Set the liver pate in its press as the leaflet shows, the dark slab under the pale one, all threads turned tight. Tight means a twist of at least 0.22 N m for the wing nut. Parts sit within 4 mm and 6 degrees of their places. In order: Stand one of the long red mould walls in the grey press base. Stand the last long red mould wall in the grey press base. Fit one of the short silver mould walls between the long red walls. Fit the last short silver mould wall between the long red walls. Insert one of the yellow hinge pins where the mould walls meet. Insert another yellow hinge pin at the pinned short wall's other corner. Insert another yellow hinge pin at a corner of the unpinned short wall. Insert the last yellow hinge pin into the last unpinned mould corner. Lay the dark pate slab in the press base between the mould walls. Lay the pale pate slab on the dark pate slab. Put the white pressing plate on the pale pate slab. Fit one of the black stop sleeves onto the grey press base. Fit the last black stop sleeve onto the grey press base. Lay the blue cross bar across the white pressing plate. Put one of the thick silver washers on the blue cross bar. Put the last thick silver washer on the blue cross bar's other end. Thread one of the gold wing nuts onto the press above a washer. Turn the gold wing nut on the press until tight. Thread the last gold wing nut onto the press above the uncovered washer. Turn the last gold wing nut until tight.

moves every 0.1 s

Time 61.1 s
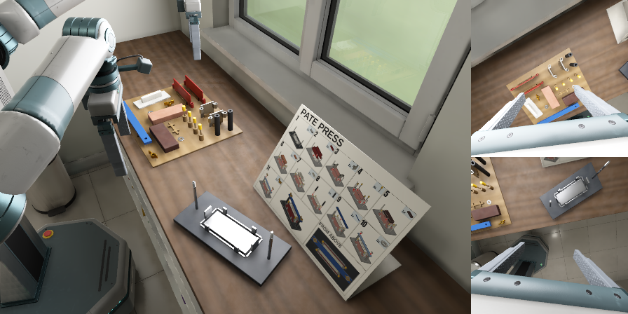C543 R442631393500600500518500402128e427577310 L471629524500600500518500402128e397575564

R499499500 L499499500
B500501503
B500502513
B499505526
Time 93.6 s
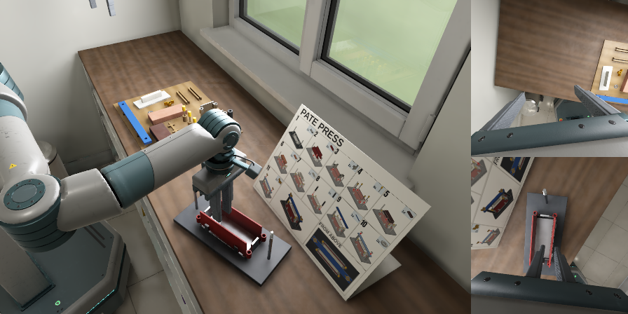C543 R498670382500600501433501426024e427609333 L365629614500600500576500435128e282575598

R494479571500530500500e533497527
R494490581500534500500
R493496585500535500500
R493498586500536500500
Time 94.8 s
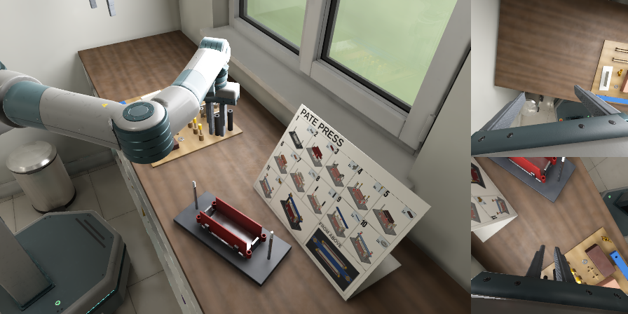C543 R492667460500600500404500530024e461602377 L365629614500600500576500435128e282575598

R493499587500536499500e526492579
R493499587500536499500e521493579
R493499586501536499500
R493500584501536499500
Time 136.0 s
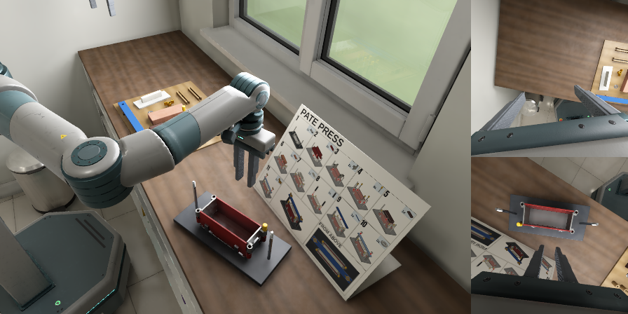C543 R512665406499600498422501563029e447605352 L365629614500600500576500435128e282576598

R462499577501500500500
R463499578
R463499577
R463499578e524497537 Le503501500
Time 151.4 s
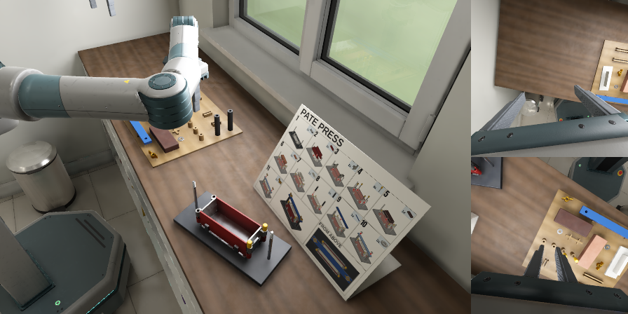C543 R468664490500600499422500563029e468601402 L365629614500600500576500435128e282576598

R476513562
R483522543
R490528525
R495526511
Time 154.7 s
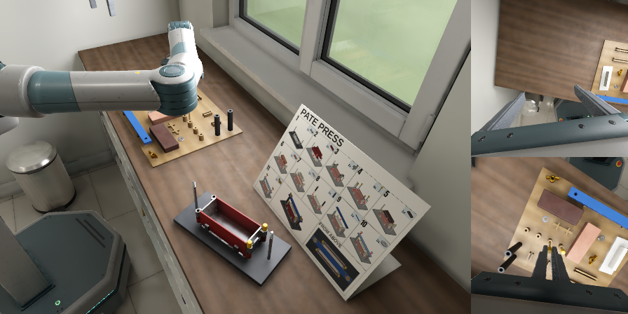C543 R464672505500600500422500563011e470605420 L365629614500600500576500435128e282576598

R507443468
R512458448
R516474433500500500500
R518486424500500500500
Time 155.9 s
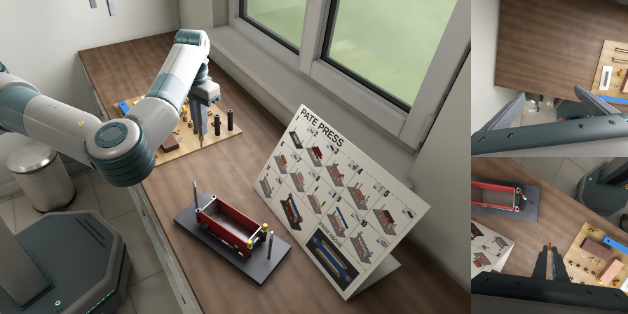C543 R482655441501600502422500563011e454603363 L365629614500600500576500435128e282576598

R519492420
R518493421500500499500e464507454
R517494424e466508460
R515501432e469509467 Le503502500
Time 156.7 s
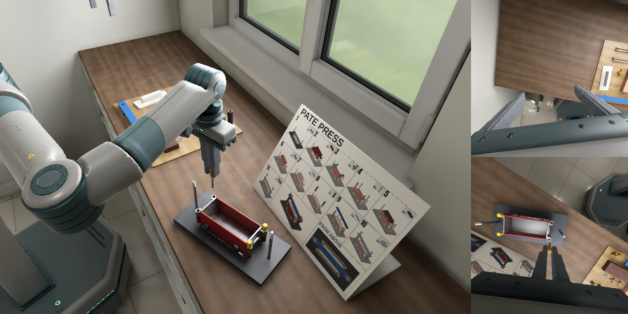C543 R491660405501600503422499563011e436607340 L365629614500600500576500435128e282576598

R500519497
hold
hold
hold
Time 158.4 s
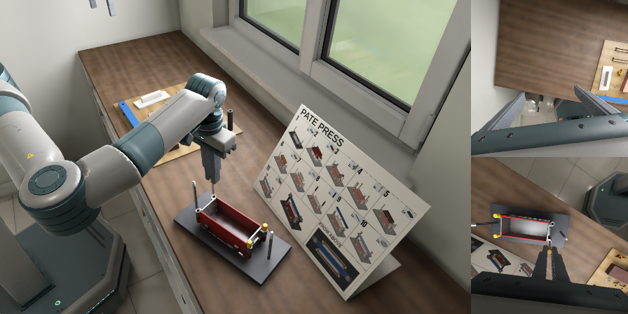C543 R492664404501600502422500563011e435607339 L365629614500600500576500435128e282576598

R499505501
R498506501
R498506501
R498506501
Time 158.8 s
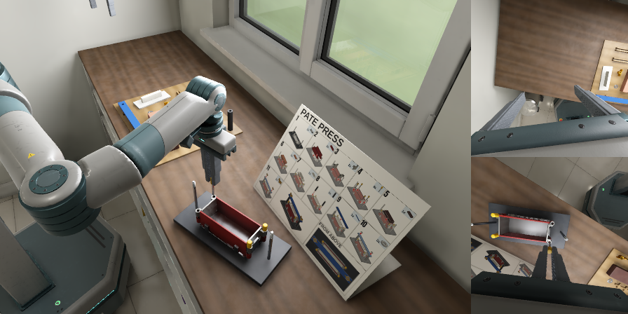C543 R491666405501600502422500563011e435607339 L365629614500600500576500435128e282576598

R499507500
R499507500
R499507500
R499506500
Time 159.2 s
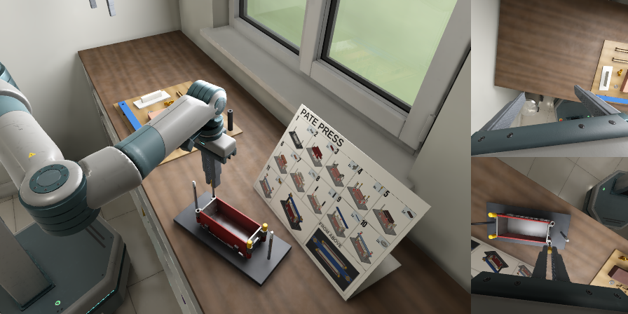C543 R492669405501600502422500563011e435607339 L365629614500600500576500435128e282576598

R499506500
R498506500
R498506500
R498506499
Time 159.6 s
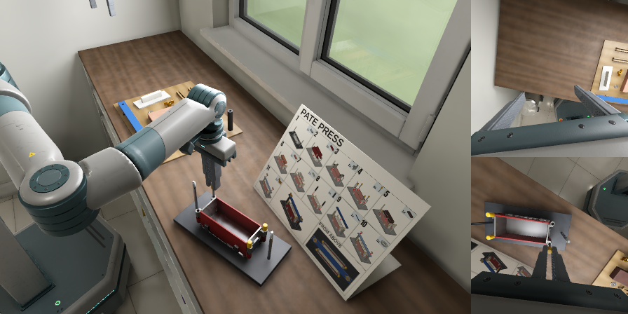C543 R491671405501600502422500563011e435607339 L365629614500600500576500435128e282576598

R499507499
R499507500
R499507500
R499506500
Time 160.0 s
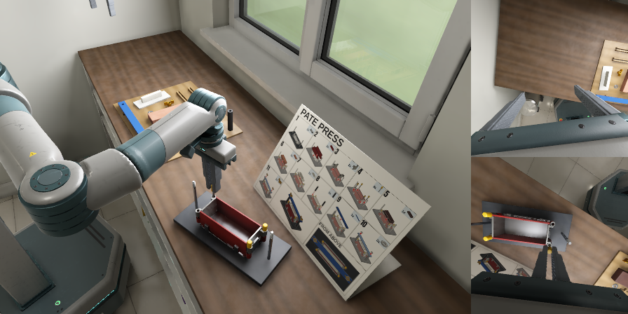C543 R492674405501600502422500563011e435607339 L365629614500600500576500435128e282576598

R498506500
R499506500
R499507500
R499507500
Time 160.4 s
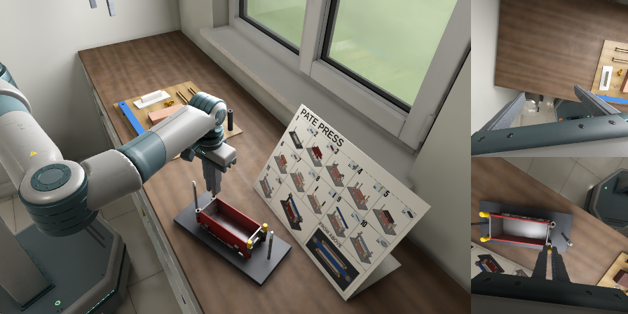C543 R492676405501600502422500563011e434607339 L365629614500600500576500435128e282576598

R499507500
R499506500
R498506500
R498506500
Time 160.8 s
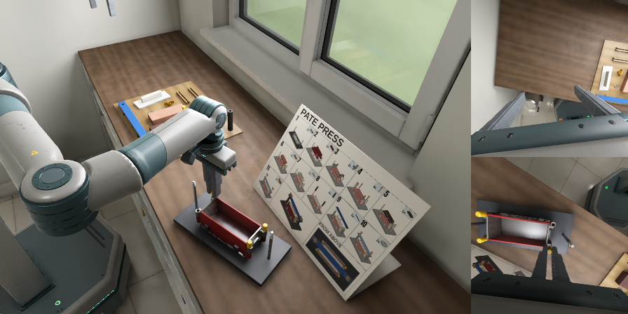C543 R492678405501600502422500563011e435607339 L365629614500600500576500435128e282576598

R498507500
R499505500
R499503500
R499499500
hold
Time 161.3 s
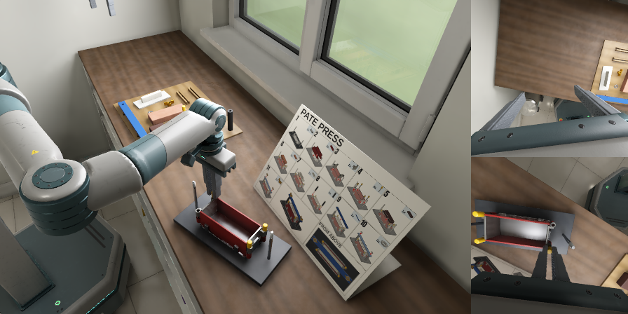C543 R492680405502600502422500563011e435606339 L365629614500600500576500435128e282576598

hold
hold
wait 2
R499499500500500500515
hold
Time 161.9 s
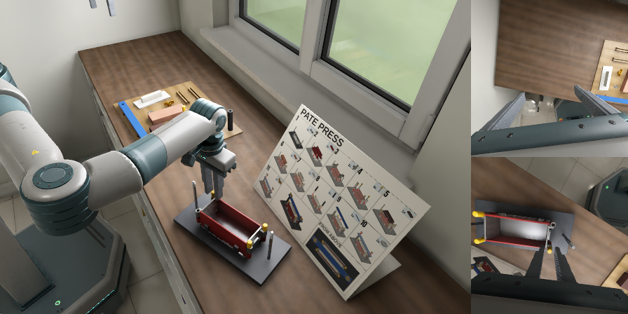C543 R492680405501600502422500563026e435606339 L365629614500600500576500435128e283576598

hold
hold
R498490500
R498480501
R496465509
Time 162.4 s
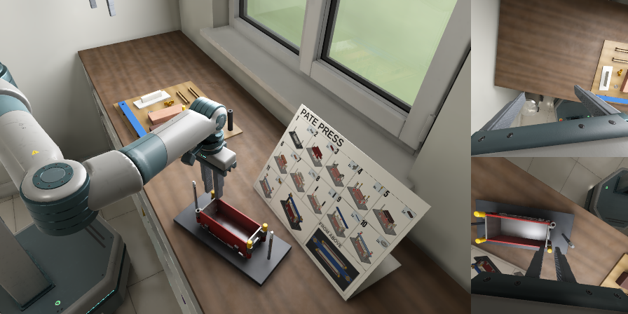C543 R492678405501600502422500563026e435606339 L365629614500600500576500435128e282576598

R492454520500500499503
R486459540
R481470557
R478484571
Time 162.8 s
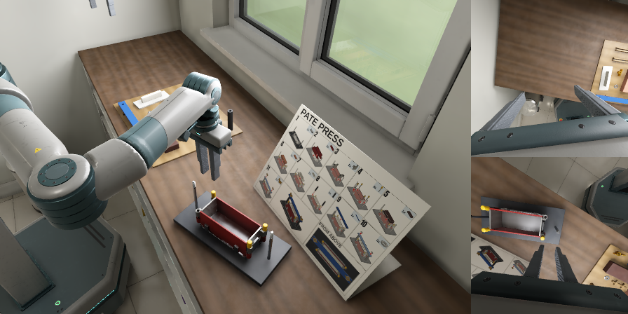C543 R488666414502600503422500563029e439605343 L365629614500600500576500435128e282576598

R476493577499500501500
R475497579
R474498579
R474498579e540496560
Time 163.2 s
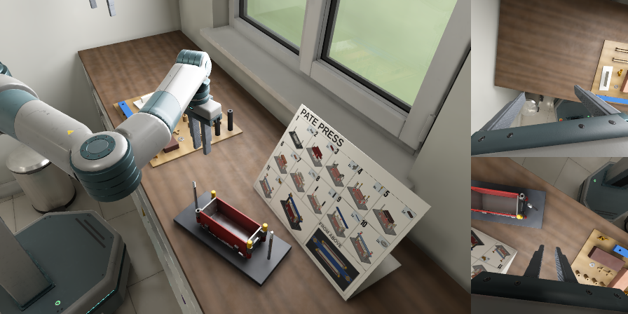C543 R481665438502600501422500563029e451605357 L365629614500600500576500435128e283576598

R474498580e538495564 Le502500500
R474499580e536495569
R475499580500500500500e533494571
R475498579
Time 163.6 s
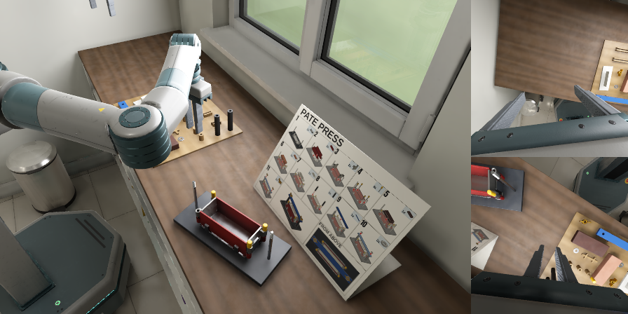C543 R473665462501600501422500563029e462603377 L365629614500600500576500435128e282576598

R475498579
R474499579
R474499580500500500500
R475499579
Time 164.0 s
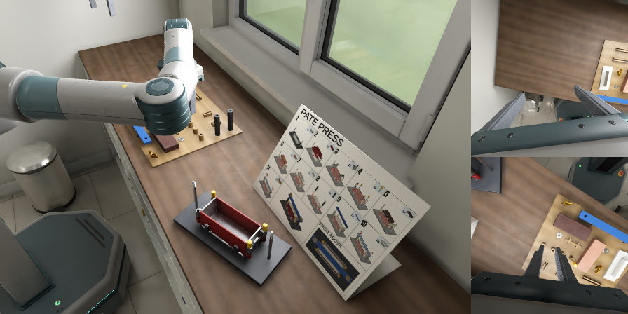C543 R465665487501600500422501563029e468602401 L365629614500600500576500435128e282576598

R476500576e507498580
R478506568e503501571
R482514556e500504560 Le503502500
R487523538e499510540
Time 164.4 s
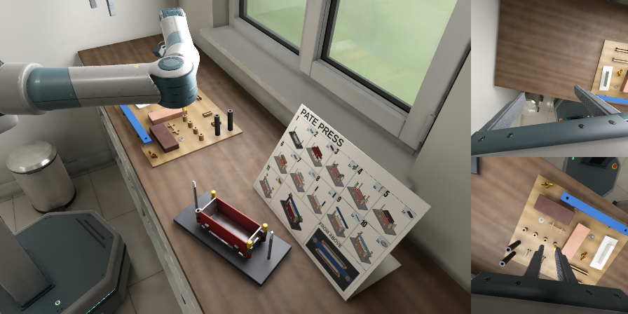C543 R458666509501600500422501563029e469601424 L365629614500600500576500435128e282575598

R493529521e499514524
R497525509
R498519503
R499511500
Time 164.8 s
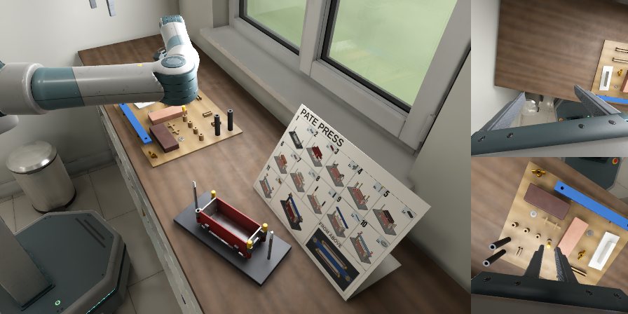C543 R456674514501600500422501563029e469605430 L365629614500600500576500435128e282576598

R499505500500500500500
hold
hold
hold
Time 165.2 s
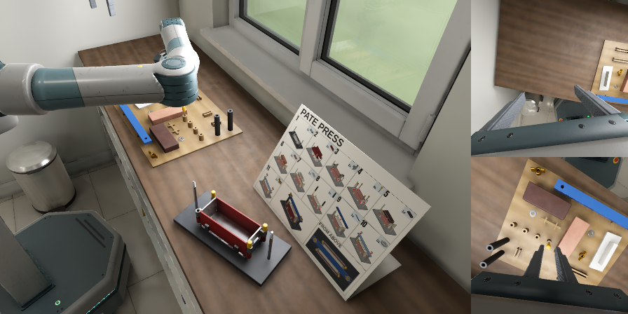C543 R456676514501600500422501563029e469606430 L365629614500600500576500435128e282576598

hold
hold
hold
R500499498
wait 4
R500504499
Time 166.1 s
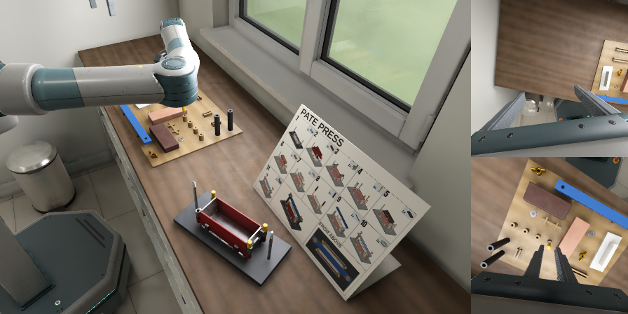C543 R457676514501600500422501563029e469606430 L365629614500600500576500435128e282576598

R500510498
R501516498
R500518498
R500515499
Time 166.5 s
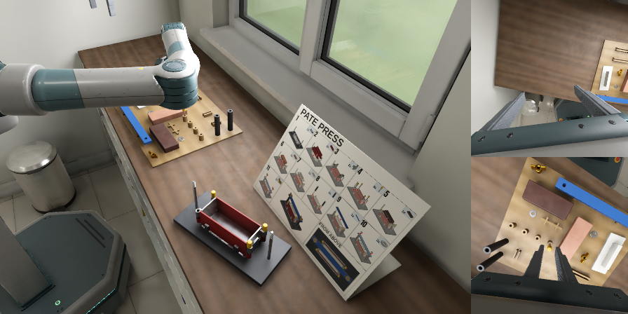C543 R457680514501600500422501563029e469608429 L365629614500600500576500435128e282576598

R499511499
hold
hold
hold
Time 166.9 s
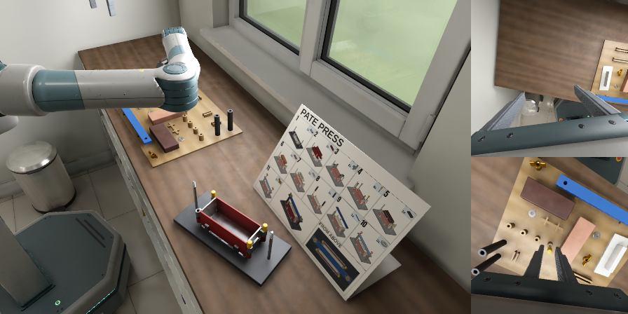C543 R457683514501600500422501563029e469609429 L365629614500600500576500435128e282576598

R499500499500500500471
hold
hold
R500499499
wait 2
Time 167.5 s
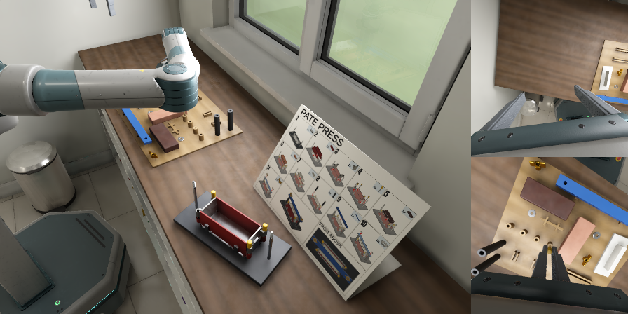C543 R457683514501600500422500563011e469609429 L365629614500600500576500435128e282576598

hold
R499491499
R499481499
R500461499
R500445497
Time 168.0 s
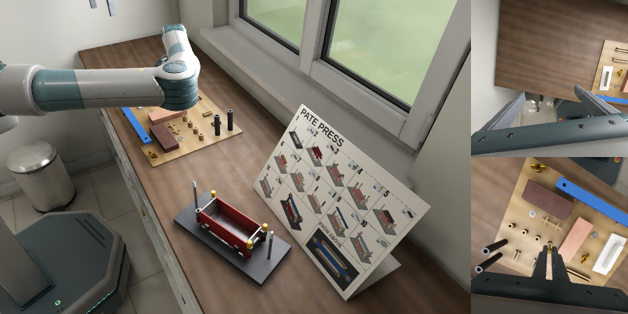C543 R457679514501600500422500563011e469608429 L365629614500600500576500435128e282576598

R502439483
R505443466e500472471
R508457446
R511471431
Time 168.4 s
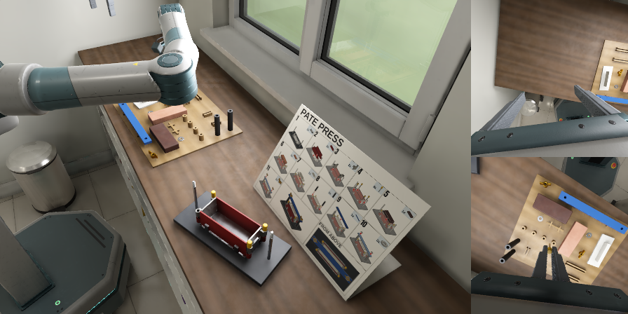C543 R459661506501600501422501563011e469599421 L365630614500600500576500435128e282577598

R513481422499500501500
R513486418
R513488417
R513489417499500501500
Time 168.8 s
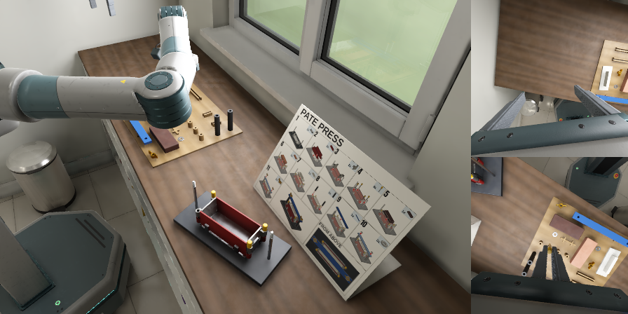C543 R464656482501600501422500563011e467599397 L365629614500600500576500435128e282577598

R513489418e477504427
R513489418e472504427
R513489418e469504431
R513489417
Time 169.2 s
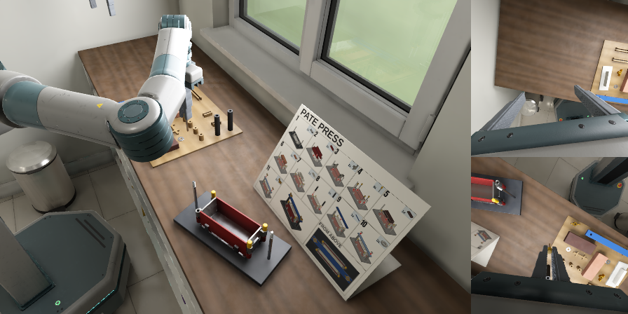C543 R469653457500600500422500563011e460601373 L365629614500600500576500435128e282576598

R513489418
R512489418
R512489418499500501500
R512488417
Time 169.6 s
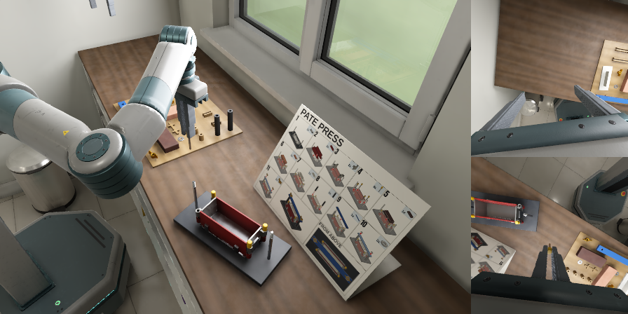C543 R473650435500600500422500563011e448603353 L365629614500600500576500435128e282576598

R513488418e460511457
R513489418e460512461
R512494420e462507465
R511501425498500500500e461496467 Le503500500
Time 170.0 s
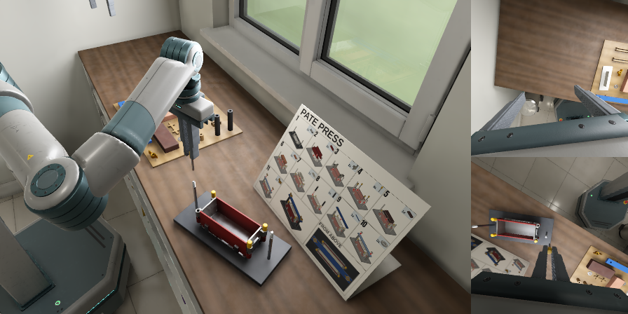C543 R478647410499600500422499563011e435607339 L365629614500600500576500435128e282577598

R508518443e465487473
R505533463e474486480
R502540482e483489488
R500538492e490494493
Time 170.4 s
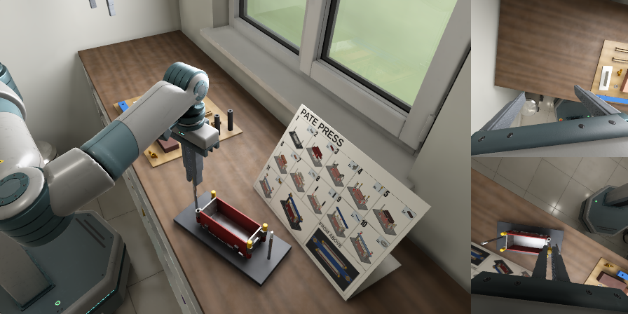C543 R481655392498600499422500563011e426603332 L365629614500600500576500435128e283576598

R499530497
R499520499
R498511500
hold
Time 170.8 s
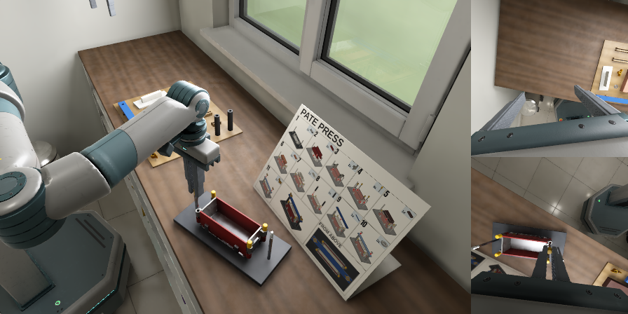C543 R482663391499600498422500563011e424603331 L365629614500600500576500435128e283577598

hold
hold
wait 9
R498499501
R498501501
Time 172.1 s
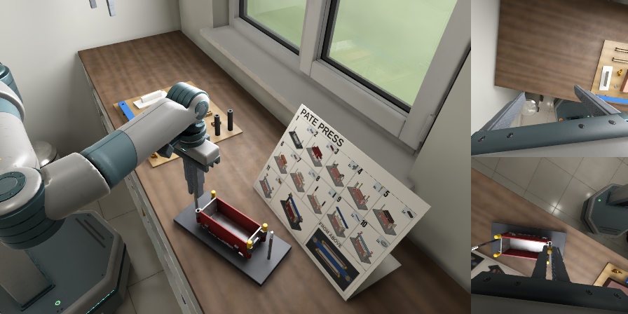C543 R482664392499600498422500563011e424603330 L365629614500600500576500435128e283577598

R498503501
R498505501
R498506501
R498506501
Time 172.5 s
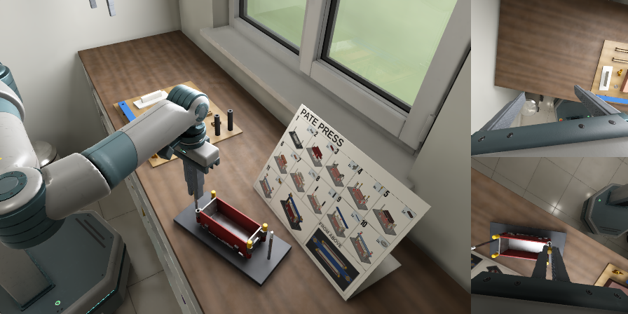C543 R481666392499600498422500563011e424603330 L365629614500600500576500435128e283577598

R498506501
R499506501
R499507500
R499507500
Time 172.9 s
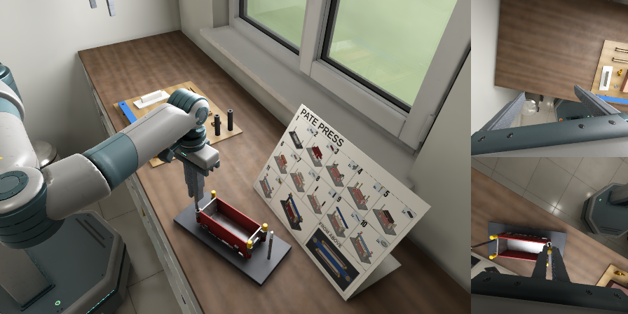C543 R481668392499600498422500563011e424602331 L365629614500600500576500435128e283577598

R499507500
R498506500
R498506500
R498506499
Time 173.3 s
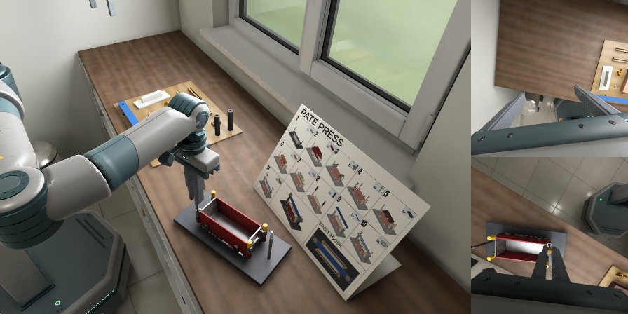C543 R481670392499600498422500563011e424602330 L365629614500600500576500435128e283577598

R499507499
R499507499
R499507500
R499507500
